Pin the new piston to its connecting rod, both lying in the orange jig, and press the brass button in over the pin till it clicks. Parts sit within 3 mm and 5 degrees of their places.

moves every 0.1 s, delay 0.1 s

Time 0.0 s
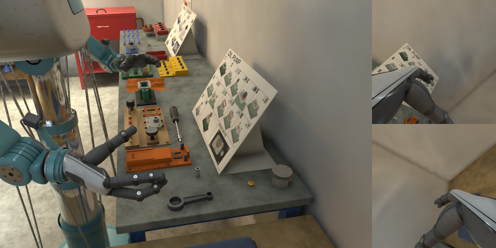C530 R485577360587484547549532419096t515488623i521606624m504606625e386526366 L464581494521489403403506478096t515512623i521394624m504394625e381540535

hold
R504497499499501502500 L500493501
R509493498497502506500 L501482503
R516488497494503510500 L500468505
R521483496492503514500 L500457507
R525479495492502516500t500505501i500495501m500495500 L501450508
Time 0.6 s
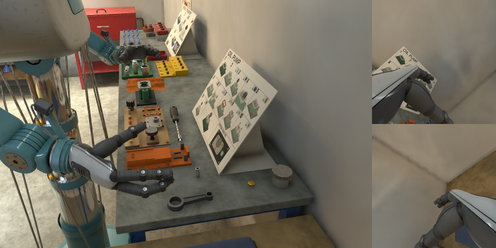C530 R491573359590500544542532415096t515488623i521606624m504606625e382525369 L465569496521489403403506478096t515512623i521394624m504394625e374537541

R526477493492501517500 L502447509
R525476490492498517500t500508501i500491501m500490500 L501448508e483484523
R522476488493495517500t500506500m500490500 L501451508e487485521
R520476485493493517500t500506500i500495500m500495500 L501459506e492487518
R517476482494490516500t500505500i500496500m500496500 L501470504
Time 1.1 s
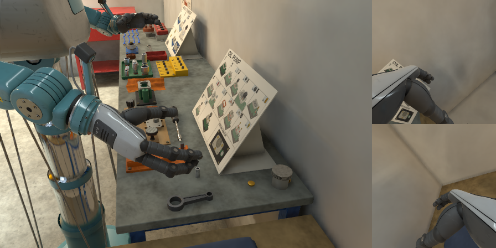C530 R503561354582532547537531413082t515498624i521595626m504595625e386530375 L465543500521489403403505478096t515512623i521394624m504394625e366529554

R514477480495487513500t500506501 L500483502
R510478479495485511500t500515501i500491501m500494500 L500493500
R505479480494484508500t500504500i500499500m500499500
R501480480493483504500t500509500i500495500m500497500
R498483482492483501500t500493499i500504499m500502500e506462466
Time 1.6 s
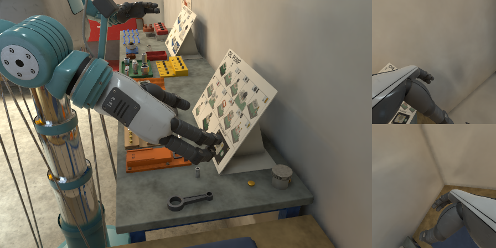C530 R507551344560551562555530422067t515508625i521589626m504591625e392511344 L465539501521489403403506478096t515512623i521394624m504394625e365527556

R495485483491484498500e503483487
R492487485491485495500e498497499
R489488486490485493500t500496500e496501503
R487490487490485493500
R487492489491486492500
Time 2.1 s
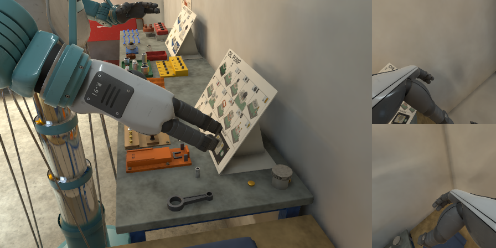C530 R502544337546558567577512437076t515501624i521592625m504592625e392507342 L465539501521489403403506478096t515512623i521394624m504394625e365527556

R489494492492489493500
R492496495494492494500
R495497497497495497500
R498499499499498499500
hold
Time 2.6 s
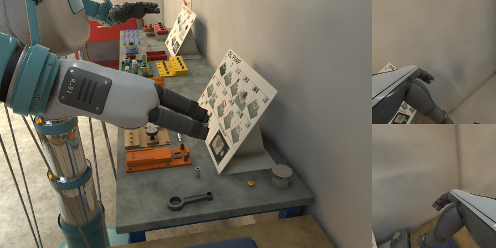C530 R498542334542560568585500447076t515501625i521592625m504592625e392511345 L465539501521489403403506478096t515512623i521394624m504394625e365527556

hold
hold
B500500504
B500500515
B500500530
B500500543
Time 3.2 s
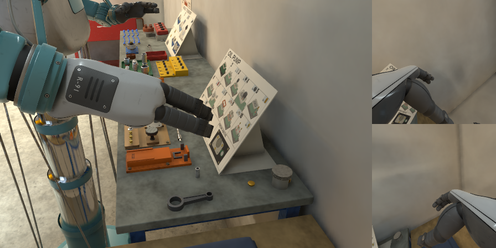C530 R502542337540560569587500450076t515501625i521592625m504592625e397511344 L464539503524489404403506475096t515512623i521394624m504394625e360527554

B500500554
B500500563
B500500569
B500500571
B500500569
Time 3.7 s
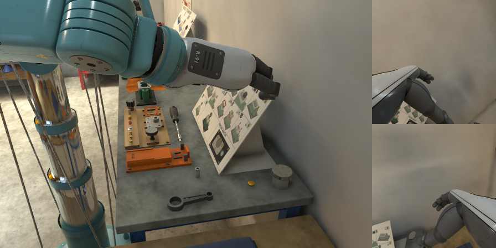C530 R527542364523560577596500471076t515501625i521592625m504592625e425511347 L452539516546489412412506453096t515512623i521394624m504394625e338527541

B500500565
B500500558
B500500548
B500500536
B500500522
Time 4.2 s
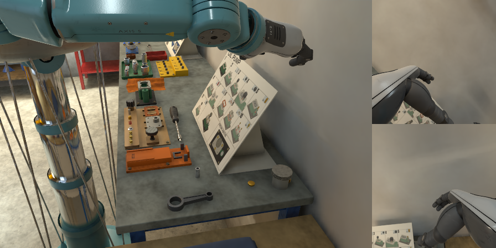C530 R544542394505560580600500494076t515501625i521592625m504592625e447511354 L437539526564489424424506435096t515512623i521394624m504394625e322527527

hold
hold
hold
hold
hold
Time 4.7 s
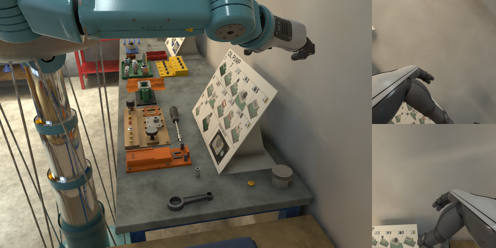C530 R546542398503560580600500496076t515501625i521592625m504592625e448511355 L436539527566489426426506433096t515512623i521394624m504394625e321527526

hold
R500503500e500505502 L500503500e500501504
R500507500e500513504 L500507500e499503508
R500511500e499520506 L500511500e499507510
R500515500e500524505 L500515500e499512509
R500520500e500526505 L500520500e499516509
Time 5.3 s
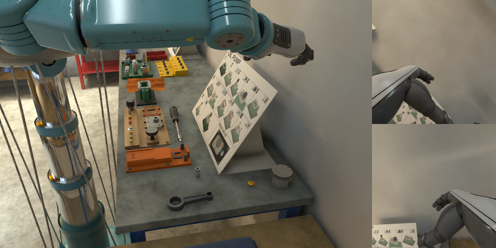C530 R546547398503560580600500496076t515501625i521592625m504592625e448518357 L436543527566489426426506433096t515512623i521394624m504394625e321530529

R500524500e500528506 L500524500e500518508
R500528500e500529507 L500527500e502519507
R500525501e500527505 L500525500e501519505
R500521501e500524503 L500522500e500519505
R500520500e500523502 L500520500e500518505
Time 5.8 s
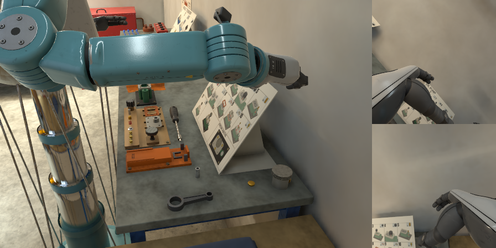C530 R546558398503560580600500496076t515501625i521592625m504592625e448530360 L436555527566489426426506433096t515512623i521394624m504394625e321538532

R500521500e500524503 L500521500e500518504
R500520500e500523503 L500520500e500518504
R500520500e500523503 L500521500e500519504
R500520500e501523502 L500520500e500519504
R500522500e501523502 L500521500e500519504
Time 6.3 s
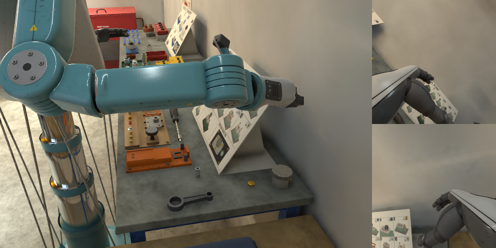C530 R546571398503560580600500496076t515501625i521592625m504592625e448545361 L436567527566489426426506433096t515512623i521394624m504394625e322550535

R500521500e501523502 L500521500e500519504
R500522500e501524503 L500522500e500520504
R500522500e501524503 L500522500e501520504
R500521500e501523503 L500521500e500519504
R500520500e501522502 L500520500e500519504
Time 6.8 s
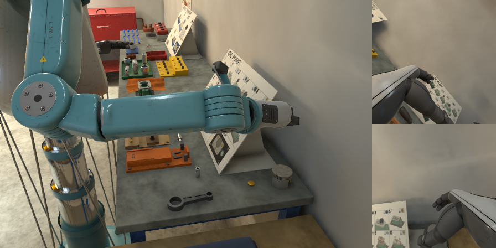C530 R546582398503560580600500496076t515501625i521592625m504592625e448557363 L436579527566489426426506433096t515512623i521394624m504394625e322560537

R500521500e501522502 L500521500e500519504
R500521500e501523503 L500521500e501519504
R500521500e501523503 L500521500e501519503
R500521500e501522503 L500521500e500519503
R500521500e501522503 L500521500e501519504
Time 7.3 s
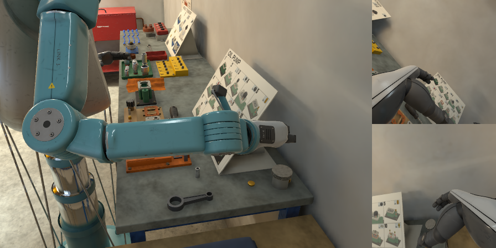C530 R546593398503560580600500496076t515501625i521592625m504592625e448569364 L436590527566489426426506433096t515512623i521394624m504394625e322570539

R500521500e501522503 L500521500e501518505
R500520500e501522503 L500520500e501518505
R500520500e501522503 L500520500e500518505
R500520500e501523503 L500520500e501518505
R500519500e501523503 L500519500e500518506
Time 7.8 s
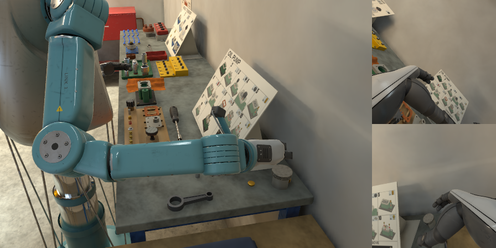C530 R546604398503560580600500496076t515501625i521592625m504592625e449581366 L436601527566489426426506433096t515512623i521394624m504394625e322580541

R500515500e501522502 L500515500e499516506
R500511500e501516502 L500510500e500511506
R500506500e501509503 L500506500e501504505
Le501500503
hold
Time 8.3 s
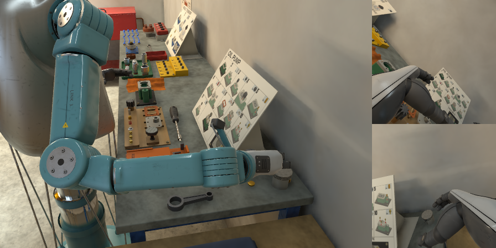C530 R546609398504560580600500496076t515501625i521592625m504592625e449588367 L436606527566489426426506433096t515512623i521394624m504394625e322584544

hold
R503501502498497499500
R506502505496493498500
R510503508493489496500
R513503509491487495500
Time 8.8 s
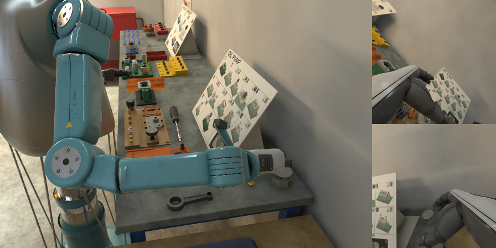C530 R548610399498564576600497505076t515501625i521592625m504592625e454587366 L436606527566489426426506433096t515512623i521394624m504394625e322584544

R514503510490486495500
R514502510490485494500
R514502510490485494500
R514502510490485495500
R513502509490485495500
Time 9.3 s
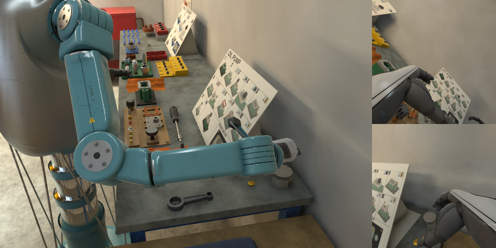C530 R555612404486578562594490533076t515501625i521592625m504592625e468583366 L436606527566489426426506433096t515512623i521394624m504394625e322584544

R513502509490486494500
R513501509490486494500
R513501509490486494500
R512500508490485494500
R512500508490485494500
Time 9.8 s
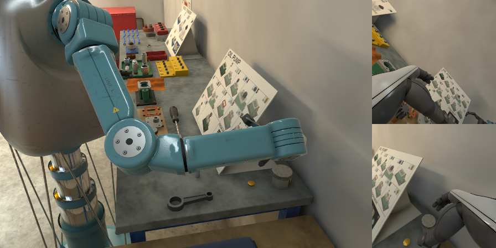C530 R561613408481589542580489559076t515501625i521592625m504592625e482577367 L436606527566489426426506433096t515512623i521394624m504394625e322584544

R511500508490486494500
R511499508490486494500
R511499507490486494500
R510499507490486494500
R510499507490487494500
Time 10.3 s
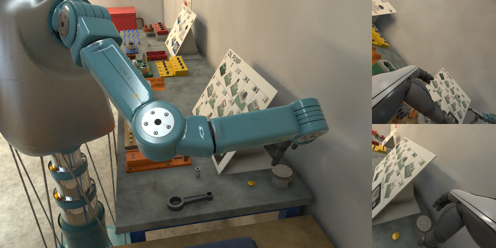C530 R567613411483596522563493578076t515501625i521592625m504592625e491572370 L436606527566489426426506433096t515512623i521394624m504394625e322584544

R509498506491488495500
R507498504493490496500
R505499503495493497500
hold
hold
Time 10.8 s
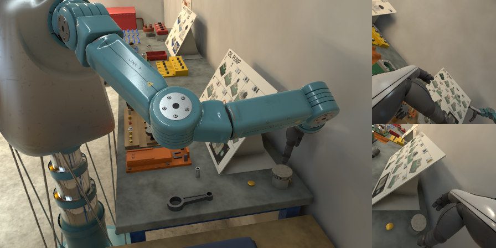C530 R571612412487599506547500588076t515501625i521592625m504592625e499566373 L436606527566489426426506433096t515512623i521394624m504394625e322584544

hold
R501511505
R503523509
R503530512
R502531511500500499500
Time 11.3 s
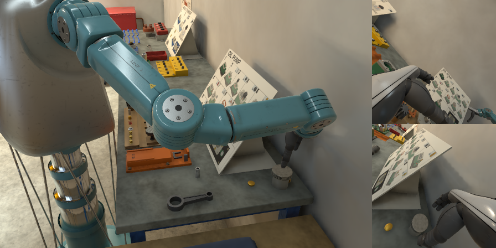C530 R572620416487599507548500588076t515501625i521592625m504592625e499570377 L436606527566489426426506433096t515512623i521394624m504394625e322584544

R501528508
R500522505
R499519503
R498519503
R498517502
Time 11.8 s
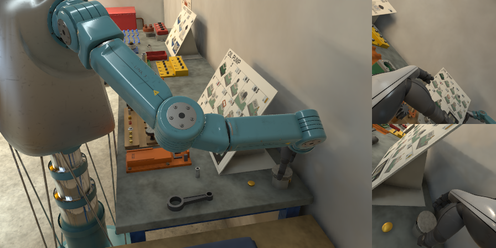C530 R571631418488599507548500588076t515501625i521592625m504592625e499574381 L436606527566489426426506433096t515512623i521394624m504394625e322584544

R498515501
R499509500
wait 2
Rt500502500i500497500m500497500
Rt500504500i500494500m500495500
Rt500504500m500495500
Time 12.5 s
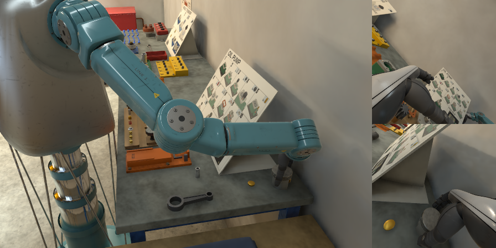C530 R571636419488599507548500588074t515502625i521591625m504591625e499577383 L436606527566489426426506433096t515512623i521394624m504394625e322584544

Rt500504500i500494500m500495500
Rt500504500i500494500m500495500
Rt500504500i500495500m500495500
Rt500504500i500495500m500495500
Rt500504500i500495500m500495500
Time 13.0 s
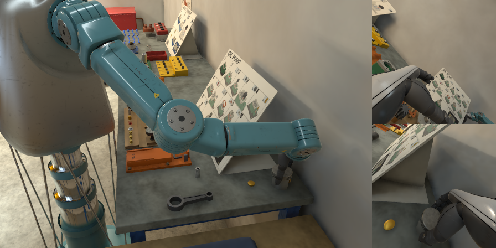C530 R571636419488599507548500588061t515507625i521582625m504584625e499577383 L436606527566489426426506433096t515512623i521394624m504394625e322584544

Rt500504500i500495500m500495500
Rt500504500i500495500m500495500
Rt500499500i500501500m500495500
Rt499500500i500499500m500499500
Rt500512499i500493499m500497499
Rt501526496i500485497m500494498
Rt503534493i499480496m500490497
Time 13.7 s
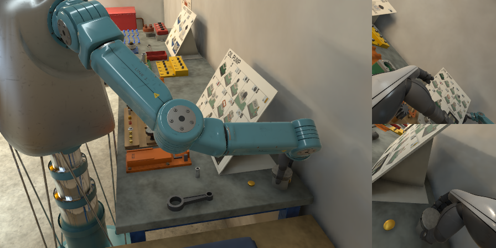C530 R571636419488599507548500588050t515512624i521577625m504577625e499577383 L436606527566489426426506433096t515512623i521394624m504394625e322584544

hold
Rt503533492i499478495m500488497
hold
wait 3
R500490500
R500480500e500489489
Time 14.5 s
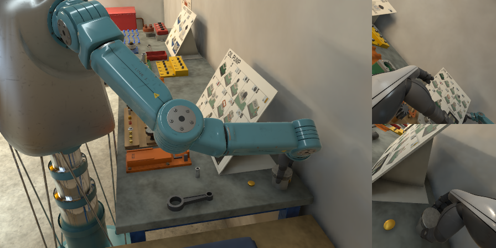C530 R571636419488599507548500588048t515513624i521577625m504577625e499576382 L436606527566489426426506433096t515512623i521394624m504394625e322585544

R499473500
R497472499
R493473498
R488475498
R478477496
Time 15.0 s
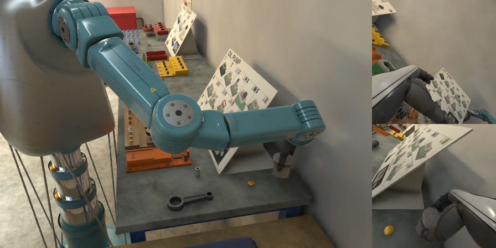C530 R569624418488599507548500588048t515513624i521577625m504577625e498571376 L436606527566489426426506433096t515512623i521394624m504394625e322584544

R471478494
R472483494
R479488495
R489494497
hold
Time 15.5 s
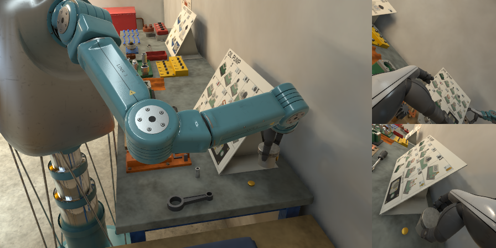C530 R557614416489599507548500588048t515513624i521577625m504577625e487570365 L436606527566489426426506433096t515512623i521394624m504394625e322584544

hold
hold
L501501507501497503500
L504502515503495506500
L506504523504492508500
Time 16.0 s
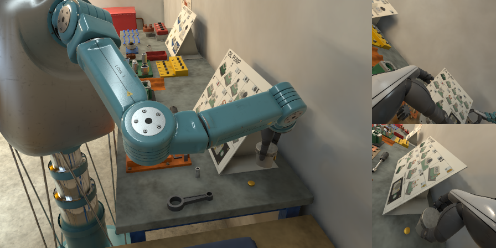C530 R556614416488599507548500588048t515513624i521577625m504577625e487570365 L436606529568492428428504431096t515512623i521394624m504394625e322584544

L507505528505490510500
L507505531505488512500
L507504532505488512500
L507504532505488512500
L506504532506487512500
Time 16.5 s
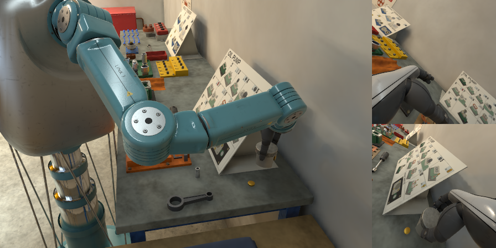C530 R556614416488599507548500588048t515513624i521577625m504577625e487570365 L441610547581514444443498418096t515512623i521394624m504394625e320583543

L505504531506487512500
L504503530506487512500
L504502531505487512500
L503503531505487512500
L502502530505488511500
